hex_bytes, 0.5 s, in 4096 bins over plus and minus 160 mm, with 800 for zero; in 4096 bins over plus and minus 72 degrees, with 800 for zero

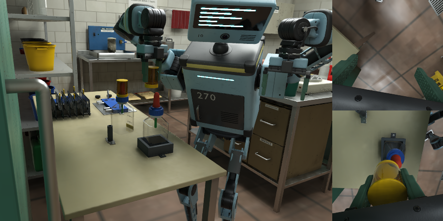R -46 175 987, 0 100 0, 72 0 70, 50. L 400 191 876, 0 100 0, 89 0 -45, 110. Base. Camera 472, 1 29 96, 100 -4 0

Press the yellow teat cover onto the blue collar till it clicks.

7DB910A518067FB6ECA2C800800800800800800000800800800
